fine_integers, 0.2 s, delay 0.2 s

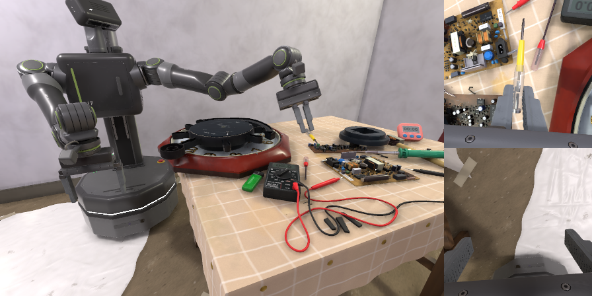R 598 26 492, 0 0 -100, 0 -100 0, 110. L 704 606 633, 47 8 -88, -43 -85 -31, 10. Camera 1150 207 795, -89 28 -36, 32 95 -3
59805,2557,49234,31400,-5,-37,11000,70365,60567,63335,-27552,7569,-6477,1041

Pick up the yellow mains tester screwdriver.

59837,2566,49194,31407,-5,-18,11000,69993,60400,64635,-27577,7573,-6469,803
